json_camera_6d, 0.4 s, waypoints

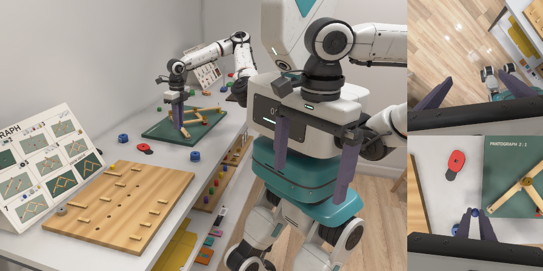R -110 -45 1382, 1 91 42, 52 -37 77, 20. L 198 83 599, 2 90 43, -57 -35 75, 128. Base. Camera 1442, -2 -90 -43
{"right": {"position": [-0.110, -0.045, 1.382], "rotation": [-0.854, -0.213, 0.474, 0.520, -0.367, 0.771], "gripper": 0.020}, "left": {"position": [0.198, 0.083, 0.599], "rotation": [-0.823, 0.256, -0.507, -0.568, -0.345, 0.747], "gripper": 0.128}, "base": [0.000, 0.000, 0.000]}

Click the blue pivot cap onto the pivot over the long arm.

{"right": {"position": [-0.060, -0.033, 1.429], "rotation": [-0.854, -0.208, 0.477, 0.520, -0.374, 0.768], "gripper": 0.000}, "left": {"position": [0.198, 0.083, 0.599], "rotation": [-0.823, 0.255, -0.508, -0.568, -0.345, 0.748], "gripper": 0.128}, "base": [0.000, 0.000, 0.000]}
